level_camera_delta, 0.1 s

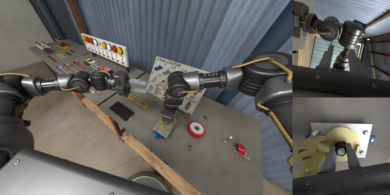R 123 525 309, 0 100 0, -40 0 -91, 23. L -10 272 324, 97 0 -23, 0 -100 0, 34. Base. Camera 596, 0 72 70, 100 0 0

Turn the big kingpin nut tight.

R499500499500532500490 L499500500 B500500500
